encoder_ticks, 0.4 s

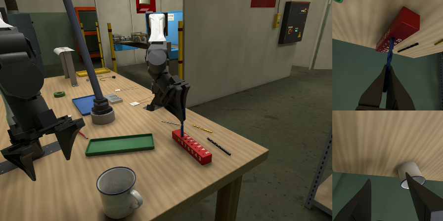R joints -3 -7 110 55 84 -15, 350 -310 945, 36 8 -93, -23 97 0, 75. L joints 44 -2 123 16 122 29, 384 89 922, 79 -2 -61, 3 100 1, 9. Camera 789 -381 1230, -65 64 -41, 71 70 -3
2013,1970,3304,2676,3006,1875,75,2547,2021,3449,2228,3440,2377,9

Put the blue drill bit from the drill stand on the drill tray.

2013,1970,3304,2676,3006,1875,75,2547,2011,3396,2297,3439,2377,0
